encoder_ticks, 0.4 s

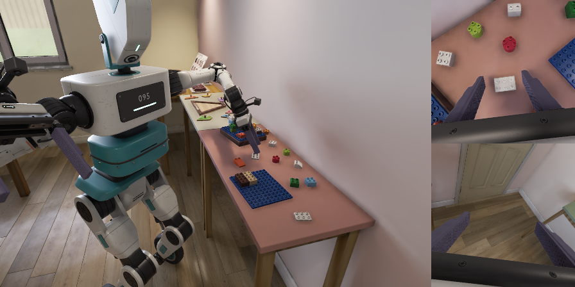R joints -18 69 78 143 -94 99 13, 357 -409 318, 82 -6 -56, 14 -94 31, 128. L joints 111 85 -118 134 -120 75 75, 412 376 55, 41 16 -90, 36 -93 0, 72. Torso joints 292. Base. Camera 775 -547 554, -48 76 -44, 85 53 0
1842,2838,2938,3676,981,3169,2195,128,3308,3013,700,3577,686,2904,2907,72,292,0,0,2048

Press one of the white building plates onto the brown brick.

1841,2838,2938,3676,981,3169,2196,128,3298,3009,696,3572,678,2897,2906,72,292,0,0,2048
